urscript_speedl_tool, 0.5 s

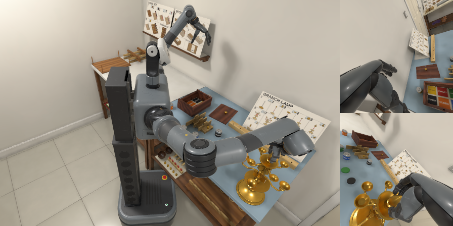R 482 656 529, 0 100 0, 43 0 90, 34, tips 17 22 123, 26 72 124, 6 72 124, -13 40 67. L 242 470 1383, 1 100 0, -99 1 11, 96, tips 17 13 122, 29 -106 123, 6 -107 125, -18 -107 121. Base. Camera 966, 3 63 77, 100 -5 0

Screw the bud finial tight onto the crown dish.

speedl(in_tool([0.002, 0.001, -0.001, -0.01, 0.00, -1.66]), a=5) # right
rq_move(207) # right
set_thumb([0.001, 0.025, -0.003]) # right
set_index([-0.002, -0.015, -0.002]) # right
set_middle([0.000, -0.014, -0.001]) # right
set_ring([0.000, 0.000, -0.002]) # right
speedl(in_tool([0.000, 0.000, 0.000, 0.00, 0.00, 0.00]), a=5) # left
rq_move(0) # left
set_thumb([0.000, 0.000, 0.000]) # left
set_index([0.000, 0.000, 0.000]) # left
set_middle([0.000, 0.000, 0.000]) # left
set_ring([0.000, 0.000, 0.000]) # left
set_base([0.000, 0.000, 0.000])
